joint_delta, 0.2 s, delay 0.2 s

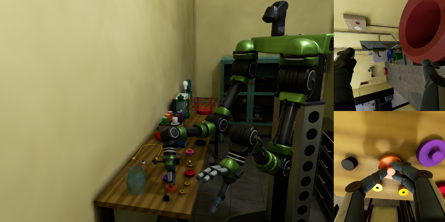R joints -27 36 66 29 -74 132, 629 121 33, 0 0 -100, -27 -96 0, 7, tips 0 -12 144, 12 12 146, -12 12 146. L joints 30 14 122 0 -105 0, 586 512 230, 82 47 -33, -29 -17 -94, 126, tips 0 75 145, 12 -74 147, -12 -74 147. Torso joints 566. Base. Camera 815 1122 690, -17 -94 -28, -98 19 -5

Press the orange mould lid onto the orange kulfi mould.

R501498504501498500493t500519490i500483492m500483492 B500500500
